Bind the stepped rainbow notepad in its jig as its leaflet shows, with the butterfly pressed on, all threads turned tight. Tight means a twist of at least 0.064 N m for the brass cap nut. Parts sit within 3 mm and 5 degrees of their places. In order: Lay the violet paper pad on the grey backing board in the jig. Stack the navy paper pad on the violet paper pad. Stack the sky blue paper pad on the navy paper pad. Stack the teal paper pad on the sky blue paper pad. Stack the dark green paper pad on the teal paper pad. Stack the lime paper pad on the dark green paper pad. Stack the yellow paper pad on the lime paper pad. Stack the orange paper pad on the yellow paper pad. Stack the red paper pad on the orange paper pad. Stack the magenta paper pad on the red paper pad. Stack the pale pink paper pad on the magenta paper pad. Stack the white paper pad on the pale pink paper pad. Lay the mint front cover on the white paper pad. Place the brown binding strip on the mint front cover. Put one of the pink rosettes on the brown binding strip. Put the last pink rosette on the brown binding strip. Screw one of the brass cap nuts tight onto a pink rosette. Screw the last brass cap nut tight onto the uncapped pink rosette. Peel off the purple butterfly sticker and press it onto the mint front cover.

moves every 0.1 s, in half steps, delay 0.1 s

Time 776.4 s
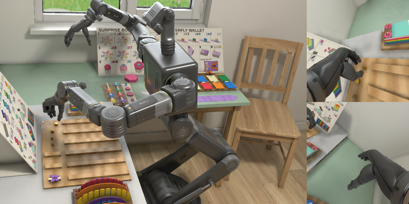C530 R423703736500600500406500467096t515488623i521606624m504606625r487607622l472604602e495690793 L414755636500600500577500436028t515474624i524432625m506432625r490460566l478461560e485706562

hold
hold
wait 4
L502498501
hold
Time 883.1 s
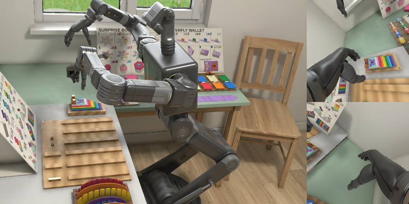C530 R423703736500600500406500467096t515488623i521606624m504606625r487607622l472604602e495690793 L436723664499600501557501418060t515491625i524416626m506416625r490460566l479461560e480676571

done
